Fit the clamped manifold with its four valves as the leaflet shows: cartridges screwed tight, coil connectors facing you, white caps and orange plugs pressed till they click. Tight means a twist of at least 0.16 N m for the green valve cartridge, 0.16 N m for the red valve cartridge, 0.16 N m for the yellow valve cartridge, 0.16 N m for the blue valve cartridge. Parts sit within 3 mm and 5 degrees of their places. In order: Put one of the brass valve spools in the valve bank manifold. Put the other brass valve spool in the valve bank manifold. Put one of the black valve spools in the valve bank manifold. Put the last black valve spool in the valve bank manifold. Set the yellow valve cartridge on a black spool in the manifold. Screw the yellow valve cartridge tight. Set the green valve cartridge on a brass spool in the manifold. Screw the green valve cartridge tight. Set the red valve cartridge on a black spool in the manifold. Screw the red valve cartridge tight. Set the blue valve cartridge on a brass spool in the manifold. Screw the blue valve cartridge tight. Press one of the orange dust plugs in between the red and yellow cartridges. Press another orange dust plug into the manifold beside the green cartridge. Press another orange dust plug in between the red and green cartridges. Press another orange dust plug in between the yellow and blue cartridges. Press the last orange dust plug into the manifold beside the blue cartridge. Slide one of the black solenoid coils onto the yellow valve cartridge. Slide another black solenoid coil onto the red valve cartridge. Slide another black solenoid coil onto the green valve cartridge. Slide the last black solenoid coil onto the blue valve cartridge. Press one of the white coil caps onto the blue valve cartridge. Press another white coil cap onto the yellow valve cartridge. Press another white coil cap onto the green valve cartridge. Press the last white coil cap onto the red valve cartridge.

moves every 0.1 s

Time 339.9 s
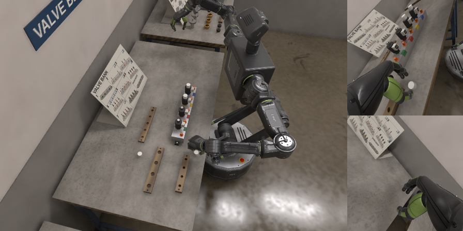C552 R511746628500600499401500488044t515517624i524577625m506577625r490541566l478539560e597734654 L531788416498600502560503420042t515481624i523425626m507425625r490460566l479461560e618732388

R499501502501500500500
hold
hold
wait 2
R499500499
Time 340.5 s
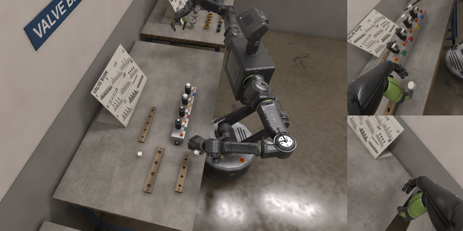C552 R511746628500600500401500488044t515517624i524577625m506577625r490541566l478539560e597734654 L531788416498600502560503420042t515481624i523425626m507425625r490460566l479461560e618732388

hold
R499500499
hold
hold
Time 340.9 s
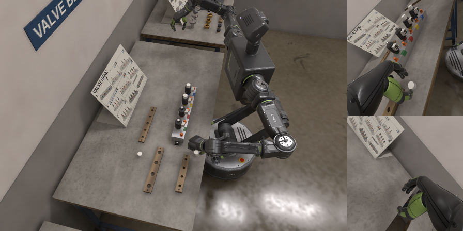C552 R510746628500600500401500488044t515517624i524577625m506577625r490541566l478539560e597734654 L531788416498600502560503420042t515481624i523425626m507425625r490460566l479461560e618732388

L499504500t500495500i500505500m500505500
L498509500
L498515500i500506500m500505500
L499519499t500496500i500506500m500505500
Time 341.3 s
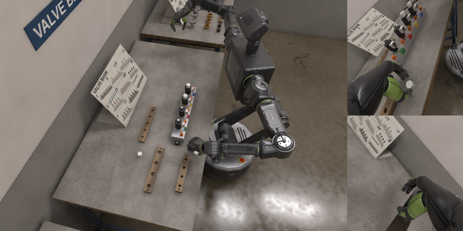C552 R510746628500600500401500488044t515517624i524577625m506577625r490541566l478539560e597734654 L531793416498600502560503420031t515477624i523431626m507430625r490460566l479461560e617732387

L499516499i500506500m500505500
L499510500t500497500i500506500m500505500
L499504500500500500500t500496500i500506500m500505500
Li500506500m500505500
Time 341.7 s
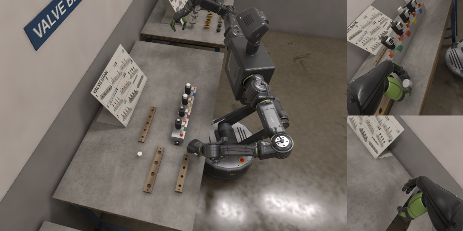C552 R510746628500600500401500488044t515517624i524577625m506577625r490541566l478539560e597734654 L530797416498600502560503420021t515473624i524438626m507437625r490460566l479461560e615732387

Lt499496500i500506500m500505500
Lt500501500i500501499m500505500
Lt500499500i500502499m500501500
Lt501489497i499506498m499503498r500500499l500499499
